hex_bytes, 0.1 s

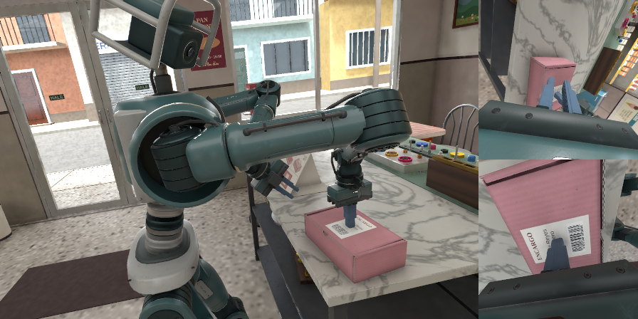R 266 442 694, 3 100 2, -96 4 -29, 0. L 120 366 775, 68 70 20, 67 -71 21, 16. Base. Camera 530, -3 30 95, 99 11 0

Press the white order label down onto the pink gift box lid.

8018227B2800800800FF480B802801800800800DAB800800800
